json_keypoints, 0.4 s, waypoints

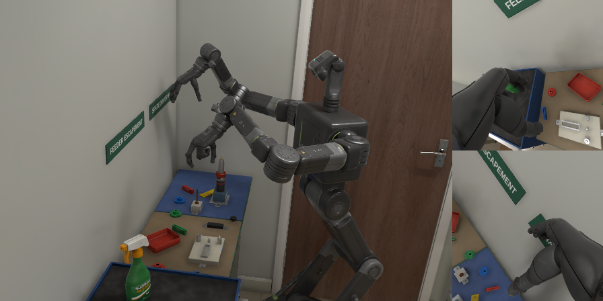R 482 -370 514, 0 0 -100, 100 0 0, 96, tips 15 -12 123, 21 106 124, 4 106 125, -13 107 122, -28 104 102. L 513 38 399, 0 0 -100, -99 -17 0, 68, tips 15 -5 124, 24 -86 126, 6 -89 125, -10 -40 66, -21 -39 60. Base. Camera 899 1495 1059, -29 -88 -38, -96 29 5
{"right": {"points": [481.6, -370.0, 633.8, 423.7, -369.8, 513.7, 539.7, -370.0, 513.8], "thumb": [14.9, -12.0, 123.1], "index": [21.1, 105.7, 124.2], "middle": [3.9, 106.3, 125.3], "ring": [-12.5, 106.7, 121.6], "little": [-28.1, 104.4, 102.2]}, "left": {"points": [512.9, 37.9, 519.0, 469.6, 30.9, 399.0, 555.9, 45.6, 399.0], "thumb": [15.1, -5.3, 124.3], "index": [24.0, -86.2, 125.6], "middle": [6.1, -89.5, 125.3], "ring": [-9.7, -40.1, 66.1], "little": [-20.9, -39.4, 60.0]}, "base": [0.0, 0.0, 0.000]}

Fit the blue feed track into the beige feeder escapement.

{"right": {"points": [481.8, -370.2, 633.8, 424.0, -370.1, 513.7, 540.0, -370.2, 513.9]}, "left": {"points": [537.1, 84.5, 405.9, 514.6, 69.7, 285.9, 559.0, 99.5, 285.9], "thumb": [15.2, -23.1, 124.4], "index": [23.8, -69.6, 125.7], "middle": [6.0, -70.6, 125.3], "ring": [-9.7, -40.2, 66.0], "little": [-21.0, -38.9, 60.4]}, "base": [0.1, -0.1, 0.000]}
